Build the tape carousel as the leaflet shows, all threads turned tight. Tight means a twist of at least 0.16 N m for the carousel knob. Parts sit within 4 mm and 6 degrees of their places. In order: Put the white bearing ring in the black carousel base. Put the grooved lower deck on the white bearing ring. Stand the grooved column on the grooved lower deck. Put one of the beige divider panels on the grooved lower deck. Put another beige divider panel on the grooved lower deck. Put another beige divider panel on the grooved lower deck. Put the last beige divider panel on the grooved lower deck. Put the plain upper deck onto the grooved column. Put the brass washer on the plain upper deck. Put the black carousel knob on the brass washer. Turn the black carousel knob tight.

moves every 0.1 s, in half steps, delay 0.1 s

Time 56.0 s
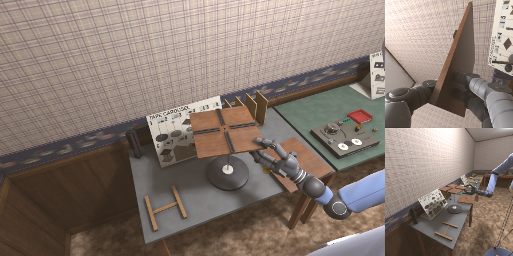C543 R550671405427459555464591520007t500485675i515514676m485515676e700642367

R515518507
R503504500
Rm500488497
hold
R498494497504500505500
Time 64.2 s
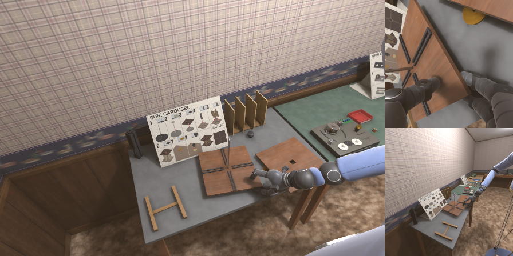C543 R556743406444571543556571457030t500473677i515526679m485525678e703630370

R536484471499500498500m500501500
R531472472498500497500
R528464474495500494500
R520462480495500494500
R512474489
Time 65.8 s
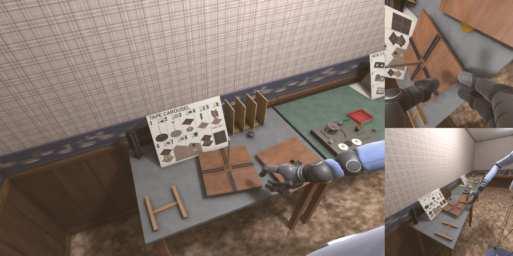C543 R563724400446574541559567455032t500472676i515526678m485526678e712614366

R432414526t500498500i500503500m500502500
R423418527m500502500e456506555
R420428529t500498500i500503500m500502500e444508566
R412432533m500502500
R408440533t500498500i500502500m500502500
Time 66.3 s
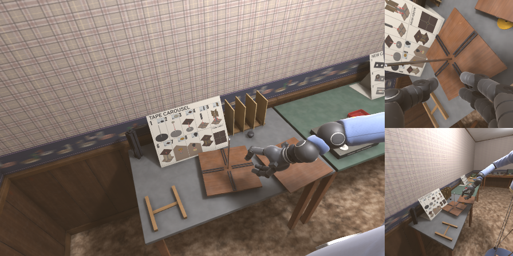C543 R546702406446574541559568456037t500470676i515529678m485529678e702614378

R406444535
R405448536t500498500i500502500m500502500
R403452534
R403456534499504498500t500497500i500502500m500502500
R402458535496508498500t500498500m500502500e380492574
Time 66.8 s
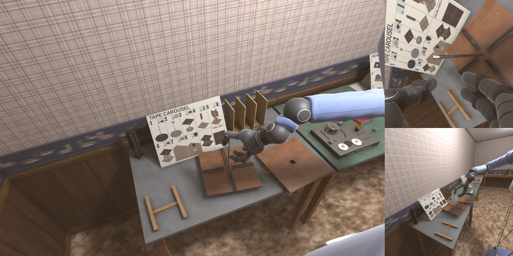C543 R521689416446574541559567456042t500467676i515532678m485532678e678619399

R400462537492514496500t500498500i500502500m500502500e367482576
R403466534488520494500m500502500e356478571
R404470531485526493500t500498500i500502500m500502500e346474564
R402472533484530495500m500502500e343472554
R403474534482532493500t500498500i500502500m500502500e346468544
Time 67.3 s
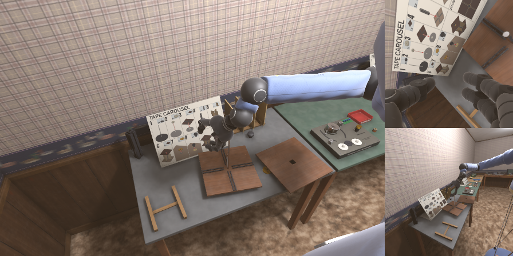C543 R496680426454579541554561442047t500464676i515534678m485534678e641615418

R409478532481532494500e359468532
R411480531480534497500t500498500i500502500m500502500e370444526
R414486531482534499500e388412523
R412484533481532501500t500498500i500502500m500502500e392390515
R415486530481532501500e399394508
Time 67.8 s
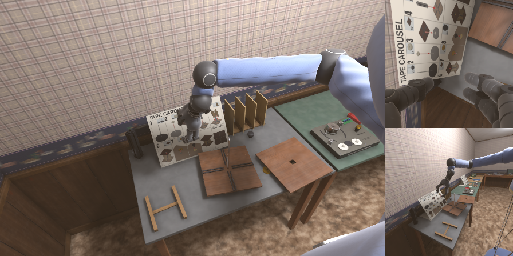C543 R472676436468587537535547419052t500462676i515537678m485537678e604600427

R417488529481532504500t500498500i500502500m500502500
R417490532482532506500
R419496532482532506500t500498500i500502500m500502500
R415496533482532509500
R414500531483532510500t500498500i500502500m500502500
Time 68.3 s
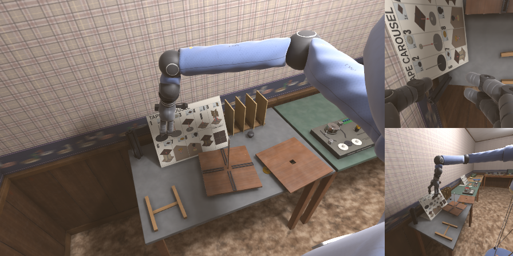C543 R449674445475592529507532405057t500460676i515539678m485539678e578587426

R414504531484532512500
R412508533487532512500t500498500i500502500m500502500e419462481
R412512533488532514500e419464478
R409512535489532516500t500498500i500502500m500502500
R408530533487532517500
